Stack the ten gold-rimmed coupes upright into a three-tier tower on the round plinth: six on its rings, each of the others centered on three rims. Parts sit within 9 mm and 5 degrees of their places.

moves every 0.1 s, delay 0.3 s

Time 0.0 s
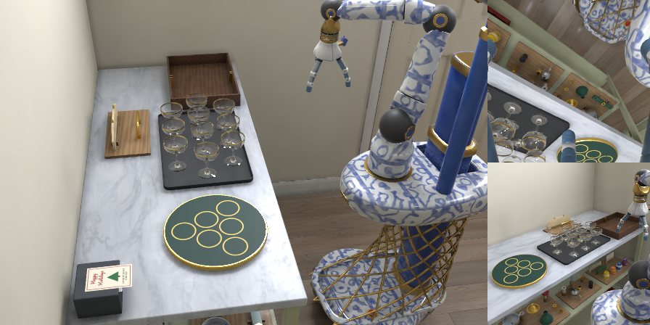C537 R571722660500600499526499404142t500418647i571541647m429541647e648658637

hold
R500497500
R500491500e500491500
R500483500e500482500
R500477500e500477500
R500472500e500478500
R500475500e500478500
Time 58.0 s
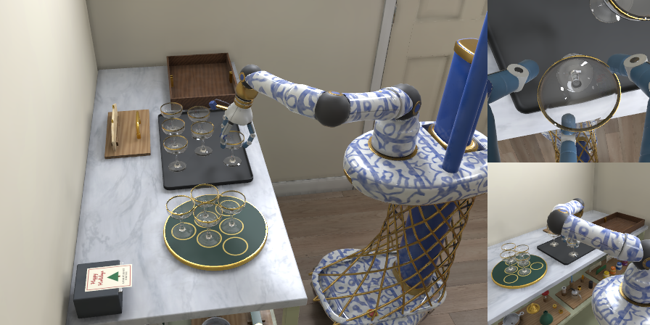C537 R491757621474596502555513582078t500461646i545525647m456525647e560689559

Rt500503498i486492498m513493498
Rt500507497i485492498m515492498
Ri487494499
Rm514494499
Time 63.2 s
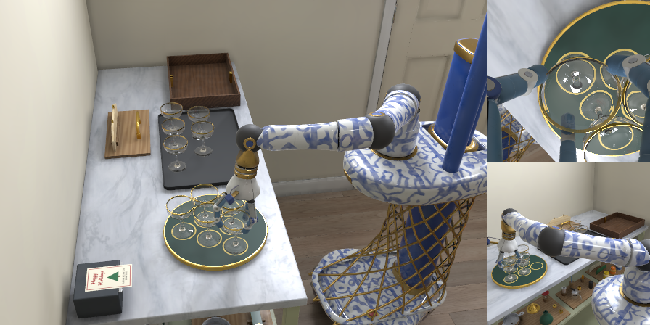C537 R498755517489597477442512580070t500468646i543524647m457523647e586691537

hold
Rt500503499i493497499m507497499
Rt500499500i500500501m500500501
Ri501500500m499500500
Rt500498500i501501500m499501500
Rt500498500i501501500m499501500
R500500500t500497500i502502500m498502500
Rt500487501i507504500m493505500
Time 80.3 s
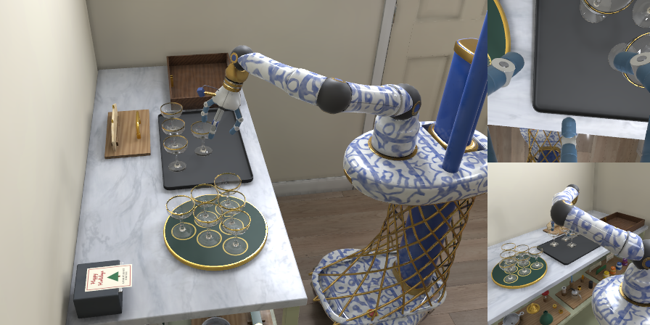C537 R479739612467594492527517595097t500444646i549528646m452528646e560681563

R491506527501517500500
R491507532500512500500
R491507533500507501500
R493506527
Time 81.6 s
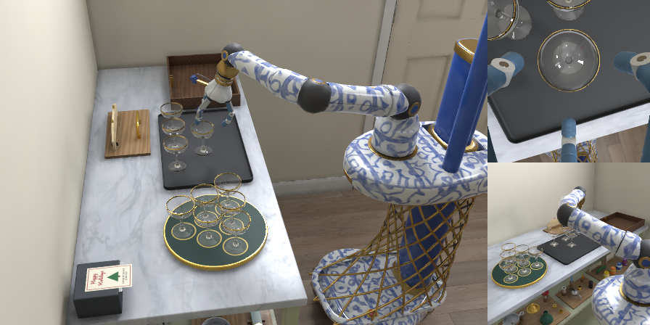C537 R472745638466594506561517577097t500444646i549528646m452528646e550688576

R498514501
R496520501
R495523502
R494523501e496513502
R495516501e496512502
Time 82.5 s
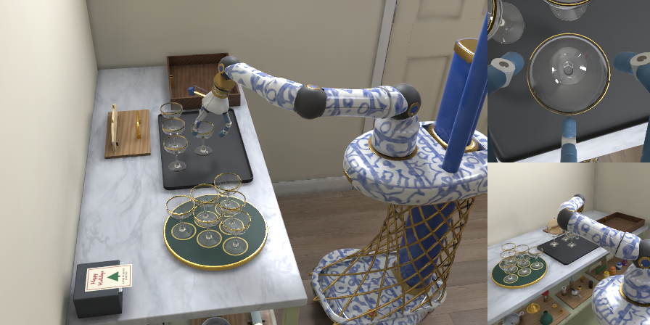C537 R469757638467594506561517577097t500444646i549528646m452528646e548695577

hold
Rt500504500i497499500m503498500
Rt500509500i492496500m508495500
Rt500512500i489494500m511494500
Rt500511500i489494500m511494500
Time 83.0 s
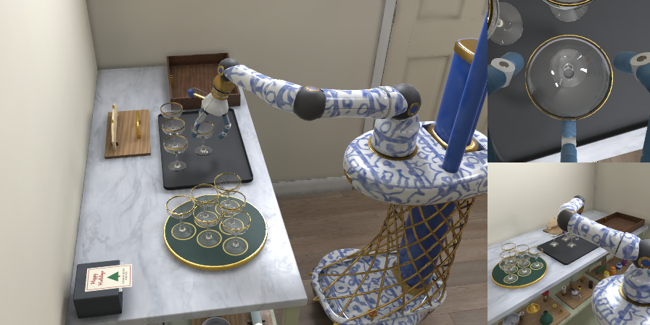C537 R469758638466594506561517577097t500444646i549528646m452528646e548695577

Rt500498500i501500500m510494500
Rm510494500
Rm510494500
Rm510494500
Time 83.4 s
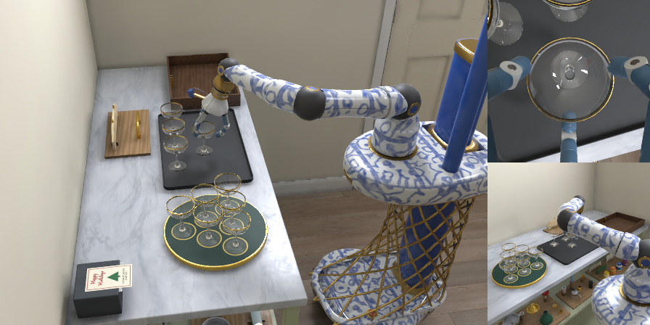C537 R469758638466594506561517577078t500452647i542527647m463522646e548695577

Rt500503500i497498500m501499499
Rt500507500i491495500m504498498
Rt500511499i486492498m508496496
Rt500511499i486491498m511494496
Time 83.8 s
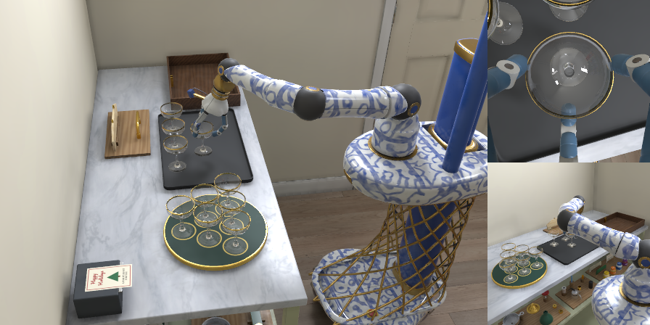C537 R469758638466594506561517577074t500448646i545526646m473515647e548695577

hold
Rm510495497
hold
hold
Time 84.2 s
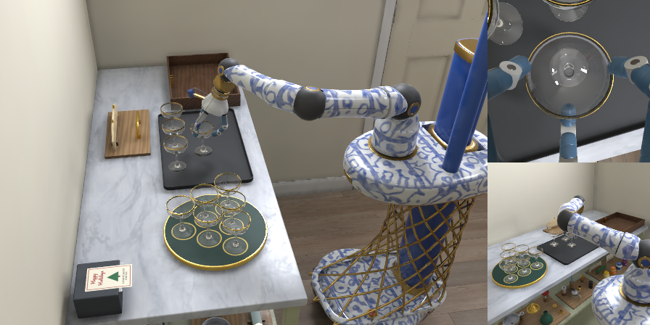C537 R469758638466594506561517577071t500451647i543526646m472515646e548695577

R500494500
R501488500
R501477500
R502466499e504484501
R504456495500499500500e506481499
R506452488500497500500e509479495
R508455477500494500500
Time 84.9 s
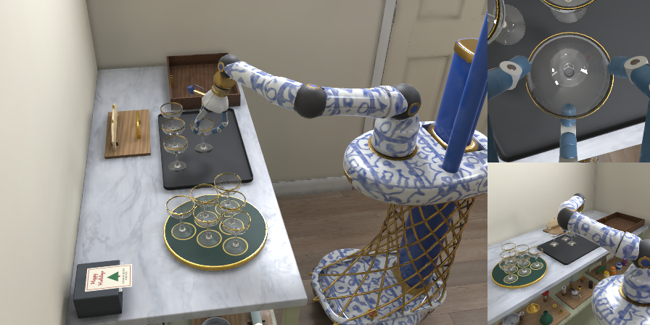C537 R469753638466594506561517577071t500451647i543526646m472515646e548693577

R510462467500492499500
R511470459500490499500
R511477453500489500500e520488476
R511484450500488500500i488490498m510496497e521493474
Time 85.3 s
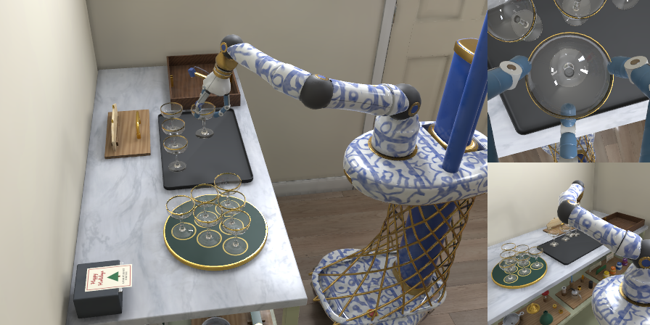C537 R471734633466594504557517580071t500451647i543526646m472515646e552684575

R510489448500488500500e522494474
R510492449500488500500e522494476
R510495447499488500500e521496478
R511496447499488499500e522497479
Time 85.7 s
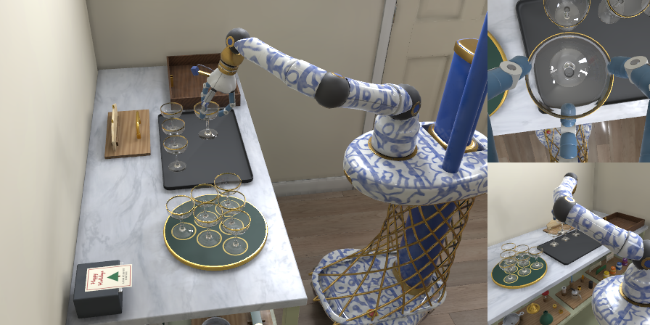C537 R476724614465594499544517588071t500451647i543526646m472515646e561678565

R510496448500488499500e521497482
R510496448500489500500e521497483
R510497448499489500500e520499484
R510496448499488500500e519499486
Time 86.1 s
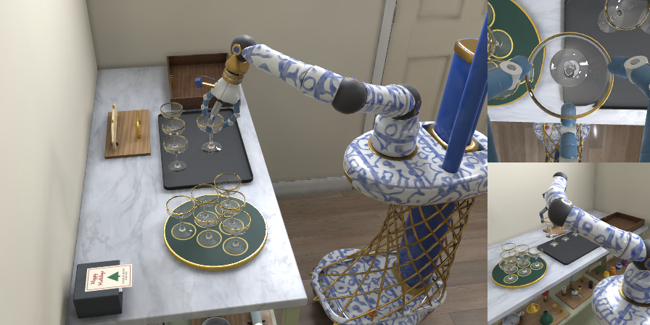C537 R480722592466594493528517594071t500451647i543526646m473515646e570676555

R510496448500488500500e518500487
R510497448500489500500e517501488
R510498448499490500500m509497498e515502489
R510500448499493500500e515504489
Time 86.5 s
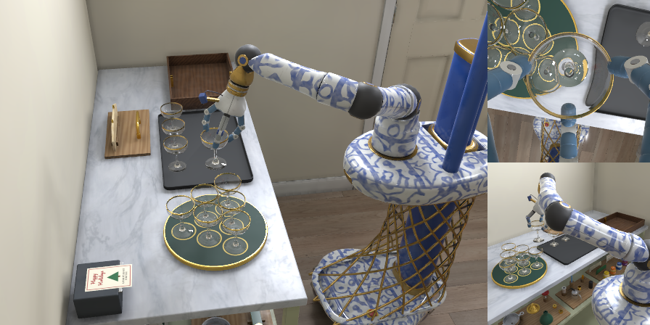C537 R484721570467594488512517598071t500451647i543526646m473515646e579676548

R510502448499496500500e514506489
R509505454e512507490
R508507462e510507491
R505508476
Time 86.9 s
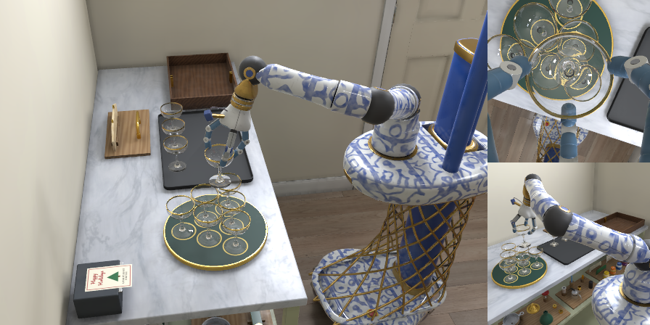C537 R488720547469594483499517599071t500451647i543526646m473516646e586677543

R502509488
R501505497500499500500
hold
R500499501
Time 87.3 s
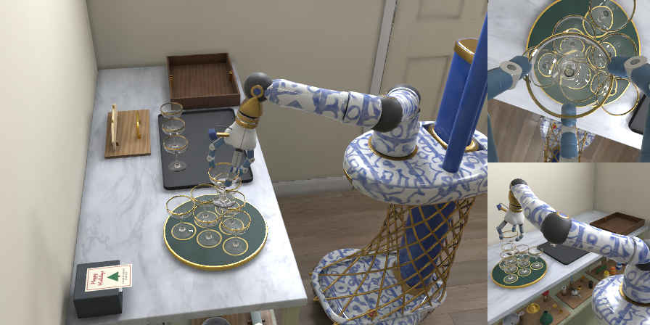C537 R491723531470594483498517598071t500451647i543526646m473516646e590680539

hold
hold
hold
R501502500
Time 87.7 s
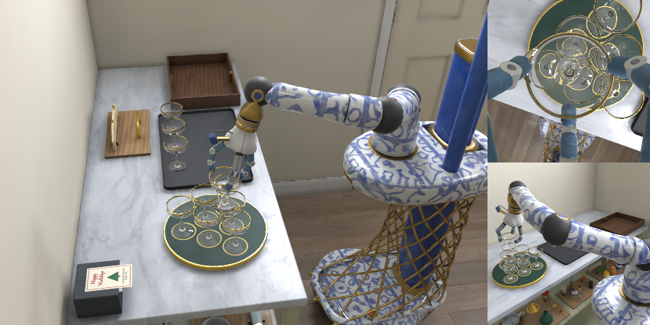C537 R491724530470594483497517598071t500451647i543526646m473516646e590680539

R501505500
R501507499
R500509499
R500508500
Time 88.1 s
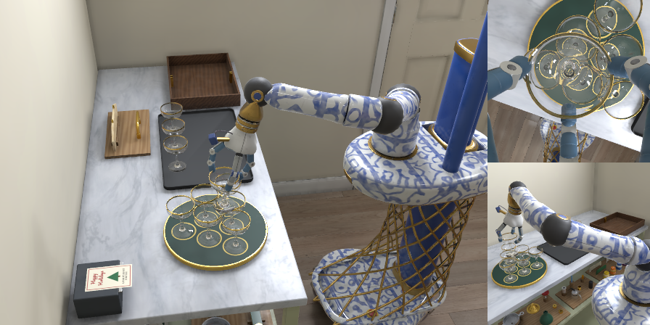C537 R491725530470594483497517598071t500451647i543526646m473516646e590680539

R500506501
hold
hold
R500500500
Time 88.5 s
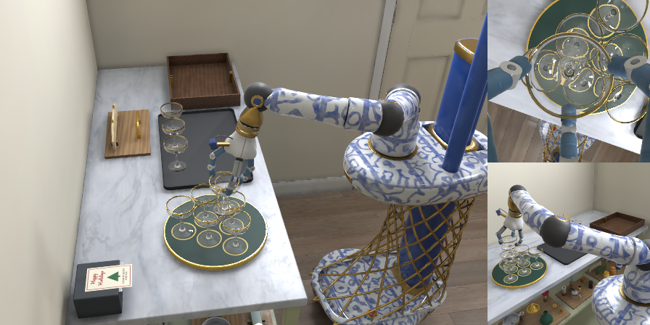C537 R491728530470594483497517598071t500451647i543526646m473516646e590682538

hold
Rt499508499i491493499m506497498
Rt500503500i497498500m502499500
Rt500499500i501500500m499500500
Rt500498500i501500500m499501500
Rt500498500i501500500m498501500
Rt500498500i502501500m498501500
R500500500t500495500i505502500m494504500
Rt500492500i508504500m486508500
Rt500495500i505502500m482510500
R500500500t500499500i502500500
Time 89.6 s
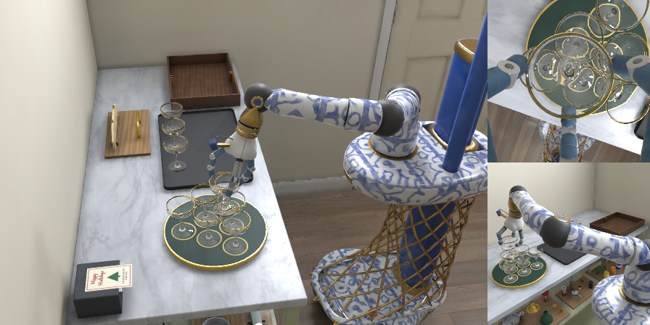C537 R491729530470594483497517598077t500448647i546528646m470517646e590682538

Rt500502500i498498500
Rm497502500
hold
hold
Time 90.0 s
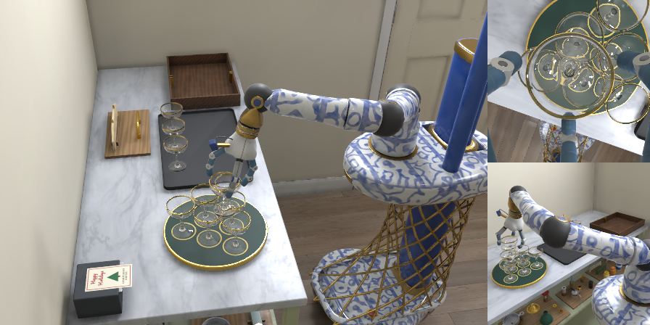C537 R491729530470594483497517598098t500442647i551530647m454526647e590682538

R502495501
R504489503
R507481505e505493501
R508477507e505491502
R504479514e502489505
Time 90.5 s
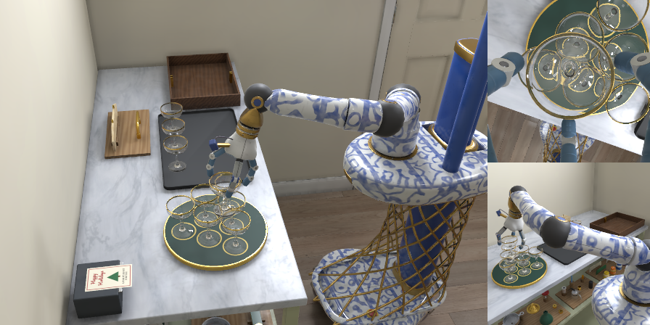C537 R491728530470594483497517598097t500444647i549528647m451528647e591682538

R498484524e496491507
R489492536500502500500
R482499545500504500500
R478505549499509501500e479500511
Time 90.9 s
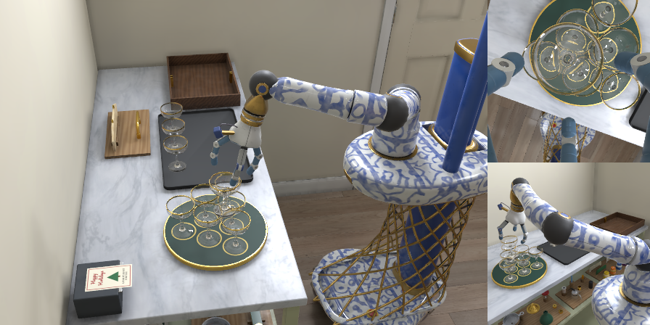C537 R494720534470594482497517598097t500444647i549528647m451528647e592678539

R477508549499513502500e480505509
R477510549499515503500e480507509
R477511548499516503500e480509509
R476512548500517503500e479510510
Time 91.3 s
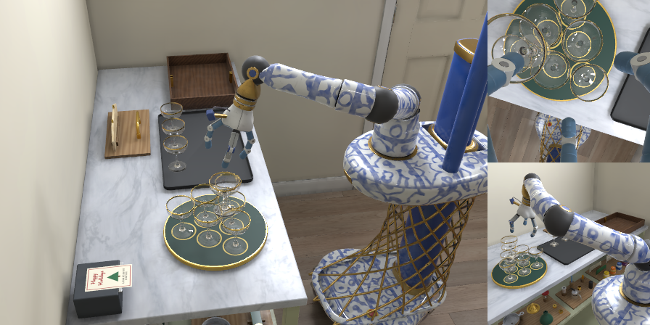C537 R488719551468593484503518598097t500444647i549528647m451528647e586676543

R476513547500517503500e478511511
R476514547500517503500e477512513
R477514548500517504500e477513514
R477513547501517504500e478513515
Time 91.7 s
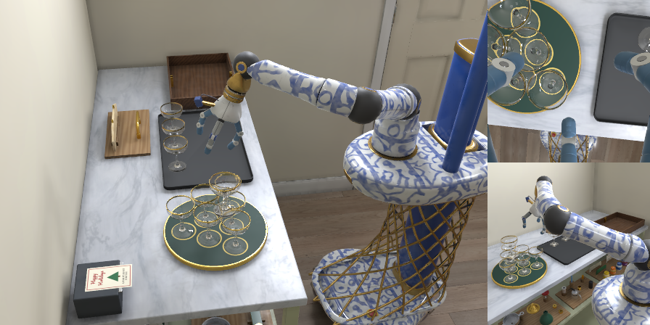C537 R478724572462592490524520595097t500444647i549528647m451528647e576679548

R477513547501517504500e477514517
R478513548501517503500e476514520
R478513548500517503500e478515521
R478513547501516504500e477516523
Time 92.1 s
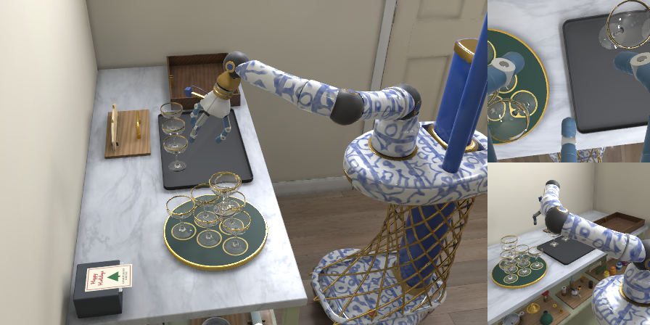C537 R468729592457590500546522586097t500444647i549528647m451528647e566684554

R478514547501516504500e478516525
R478514549501515503500e479515529
R479513548501512503500e479514532
R482511543501507502500e482512532
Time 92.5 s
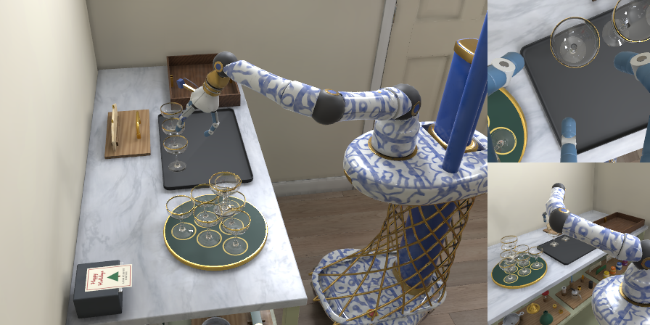C537 R459735612455588512565523573097t500444647i549528647m451528647e556690564

R485510536e485509531
R489507525
R493504516
R497501507
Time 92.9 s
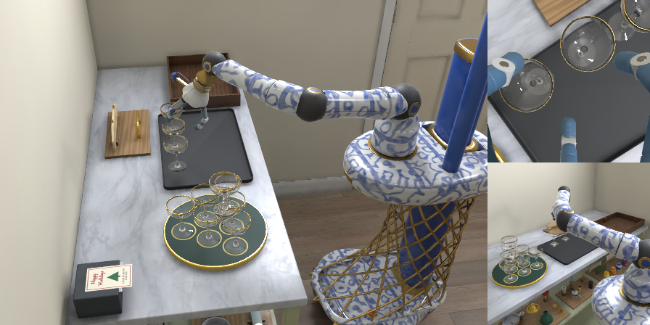C537 R450741632455587521576524561097t500444647i549528647m451528647e547696578

hold
hold
hold
R500504500
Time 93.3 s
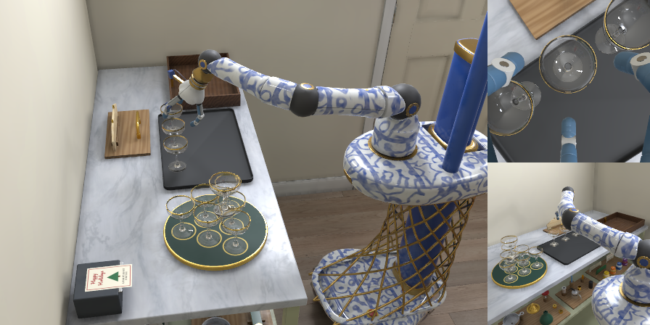C537 R447743640455587521576525561097t500444647i549528647m451528647e544697585

R499509500
R496518501
R494524502
R493528503
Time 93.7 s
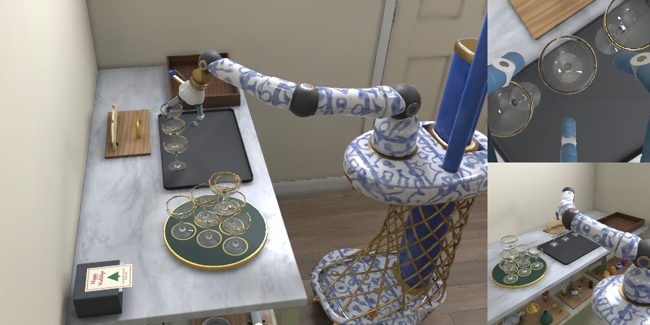C537 R447744640455587521576525561097t500444647i549528647m451528647e544697585

R492527503
R493520502e497514507
R495512503
R497505501
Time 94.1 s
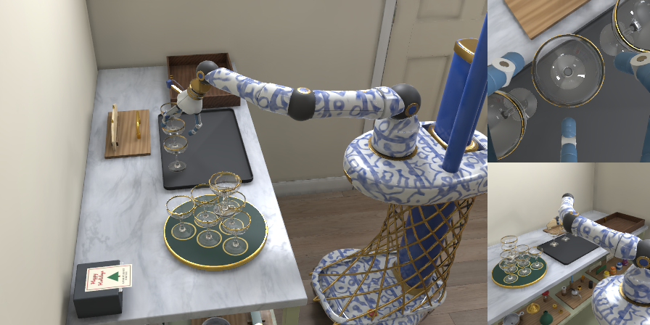C537 R444754641455587521576525560097t500444647i549528647m451528647e543702587

hold
R500500500
hold
Rt500502500i497499500m503499500
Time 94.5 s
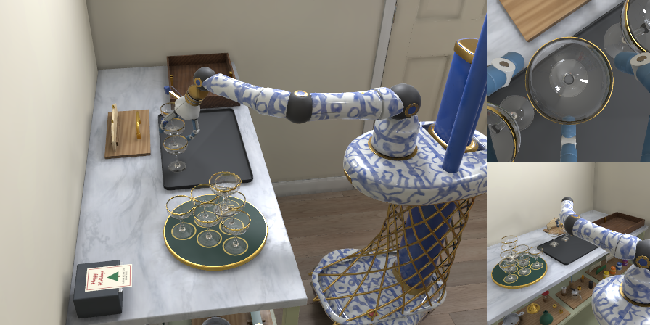C537 R442759642455587521576525561097t500444647i549528647m451528647e542706590

Rt500508500i493496500m507496500
Rt500511500i489494500m511494500
Rt500509500i490494500m510494500
Rt500499500i501500500m510494500
Rm510494500
Rm510494500
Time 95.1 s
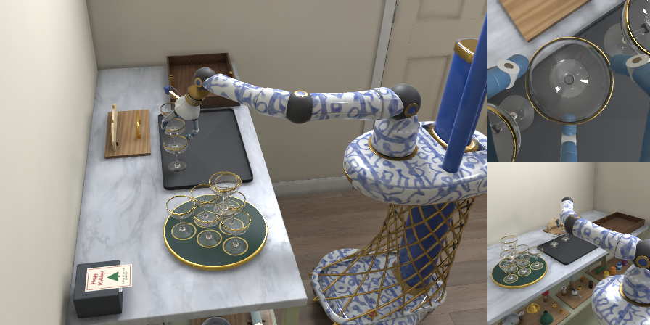C537 R442759642455587521576525561084t500450647i544526647m457525647e542706589

Rm510494500
Rt500502500i497498500m501499500
Rt500507499i491495499m504498498
Rt500511499i486492499m507496497
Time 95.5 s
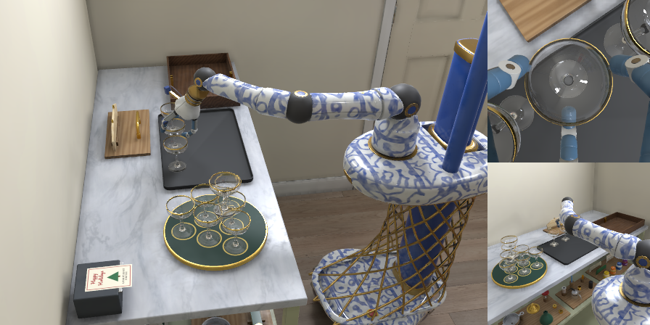C537 R443759642455587521576525561076t500449647i545526647m469518647e542706589

Rt500512499m510494496
Ri488491498
Rt500510499
Ri488490498
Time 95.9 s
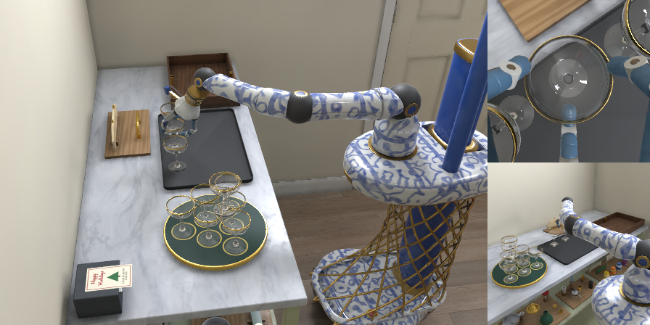C537 R442759642455587521576525561072t500451646i543526646m471517646e542706589

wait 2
R501494500
R501488500
R504477498
R508467496
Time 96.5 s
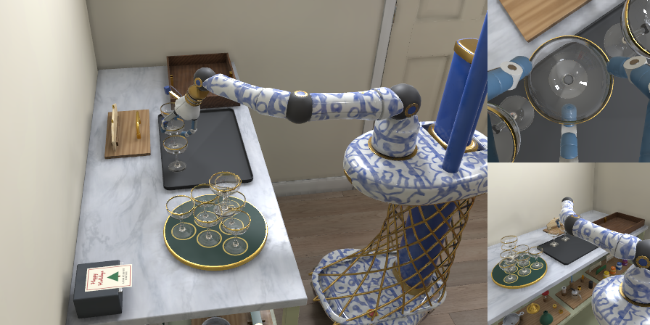C537 R442759642455587521576525561071t500451647i542526646m472516646e542706589

R515459493500499500500i489489498e509479483
R521455491500497500500e511476479
R523455487500493500500e514472478
R522459483500490500500e515472480
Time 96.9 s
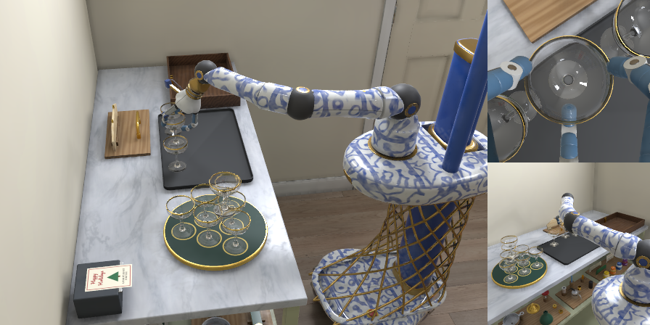C537 R444750641455587521576525561071t500451647i542526647m472516646e543701588

R520466473500488500500e517476477
R517474462500486499500e519481475
R514482453500485499500e519486474
R511489449500485499500e519490474
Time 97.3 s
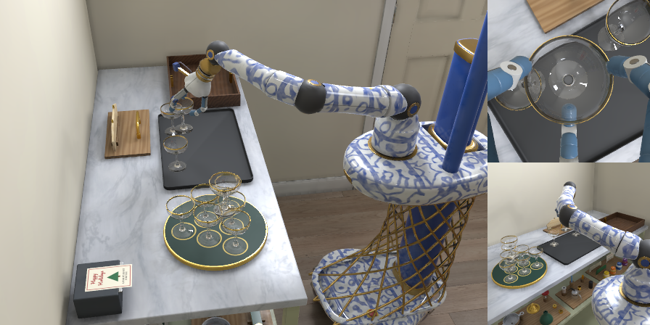C537 R453732636452586517569526567071t500451647i543525646m472516646e549690578

R508494448500485500500e519493475
R508495448500485500500e519493478
R508496447500485500500e518494480
R508495448500485500500e517495482
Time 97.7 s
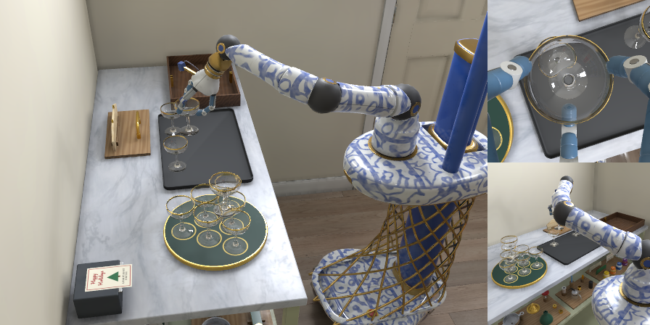C537 R459724617450586507554525580071t500451647i543525646m472516646e556684567

R508496448500485500500e517495483
R508496448500486500500e516495485
R508495448500485500500e515496487
R508495448500485500500e513497489
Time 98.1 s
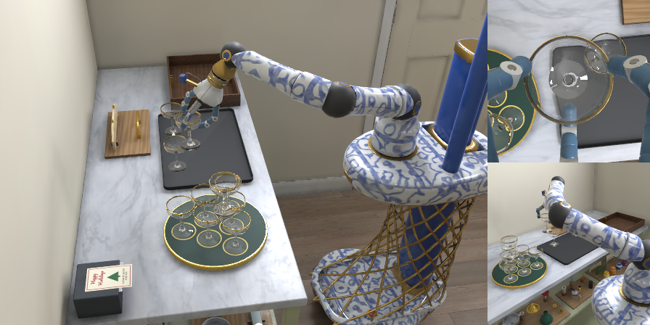C537 R462723595449586496535525590071t500451647i543525646m472516646e564681558

R508496448499486500500e513497490
R507496448499488500500e512499490
R507498448499491500500i489488498m508494498e511502489
R506502449500495500500e511505488
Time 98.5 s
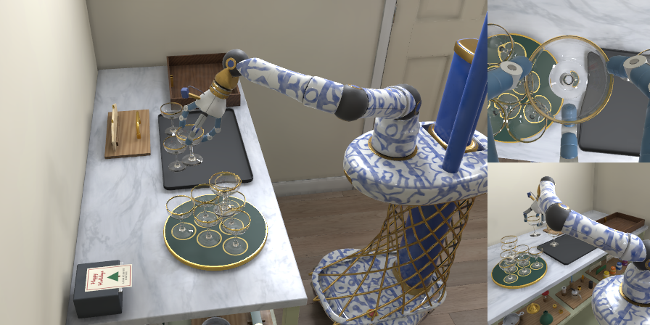C537 R465721573451586486515524596071t500451647i543525646m472516646e571680552

R504507454e509508489
R502510463e506510491
R500510476499499500500
R500508486
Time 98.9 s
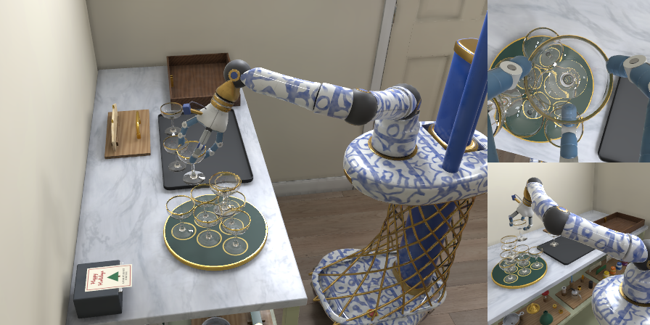C537 R468721551453586479503525597071t500451647i543524647m472516646e576681547

hold
R500501498
hold
hold
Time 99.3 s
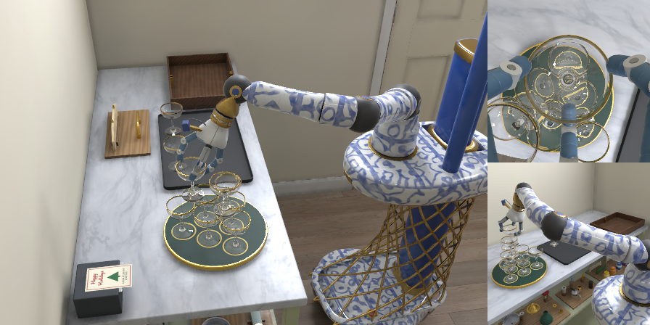C537 R468725539454586479502525597071t500451647i543524647m473516646e577684545

R503501500
R505504499
R507508499
R507510498i489490498m506494498
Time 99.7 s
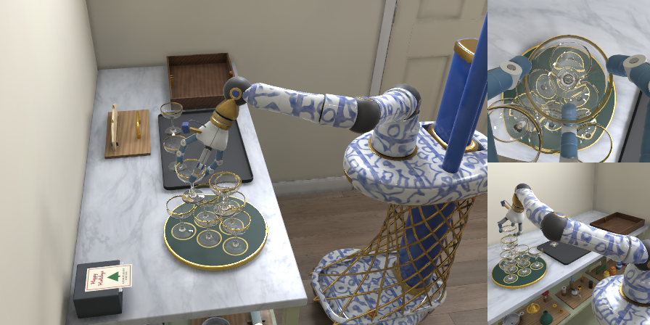C537 R468725538453586478502525597071t500451647i543524647m473516646e577684545

R506509499
R503506500
R501503500
R500501500
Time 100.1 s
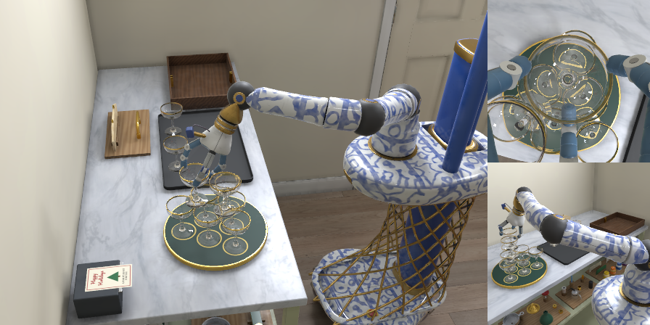C537 R471729538453586478502526597071t500451647i543524646m472516646e580685543

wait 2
R500501500t500505499i494495499m503498499
Rt500501500i500500501m501500500
Rt500499500i501500500m499501500
Rt500499500i501501500m498501500
Rt500498500i501501500m497501500
Rt500497500i502501500m497501500
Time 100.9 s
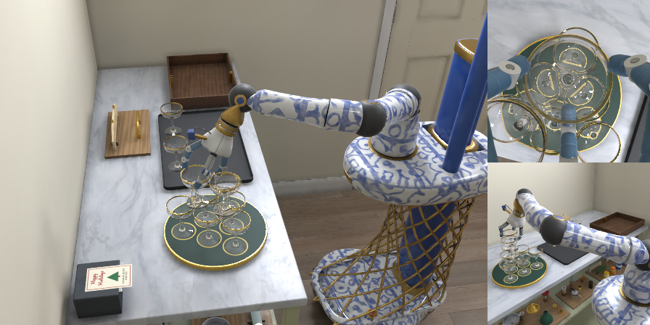C537 R471730538453586478502525597073t500449646i544525647m472516646e581685542

Rt500492500i507504500m489506500
Rm484510500
Rt500497500i503502500m484510500
Rt500501500i499500500
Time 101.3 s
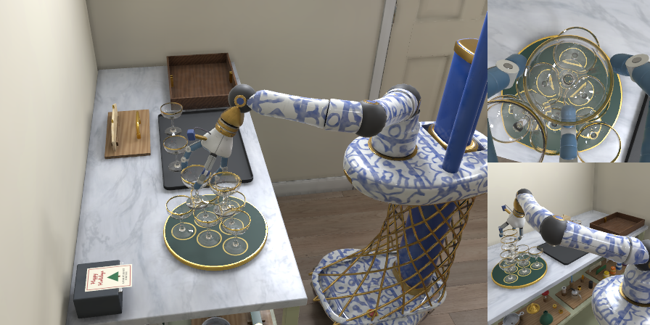C537 R471730538453586478502525597079t500447646i546526647m469517646e581685542

Rt500502500i498499500
hold
hold
hold
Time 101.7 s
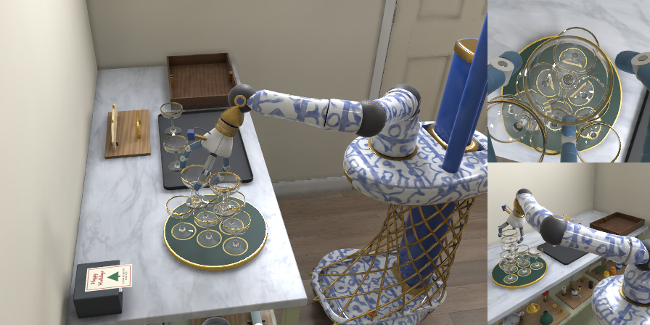C537 R471730538453586478502525597098t500442646i550529647m453527647e580685542

R502495501
R505490503
R510483505e508493498
R513478508e511490498
R511478515e508488501
R505483524e501489505
